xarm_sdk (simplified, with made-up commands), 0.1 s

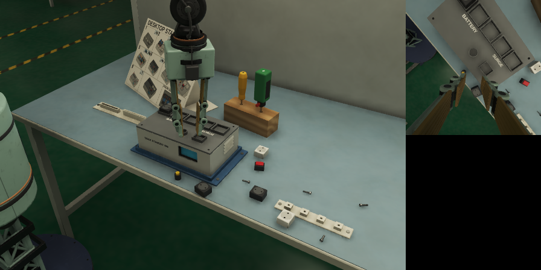R 367 -550 172, -4 1 -100, 69 -72 -4, 40. Base. Camera -357 -1098 759, 68 47 -56, 56 -83 -2
arm.set_servo_cartesian([366.9, -549.8, 172.2, -177.9, 1.1, 44.0])
arm.set_gripper_position(192)
base.move(0.0, 0.0, 0.0)

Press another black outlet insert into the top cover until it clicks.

arm.set_servo_cartesian([342.3, -586.8, 166.2, -178.3, 1.2, 53.0])
base.move(-0.1, 0.0, 0.0)
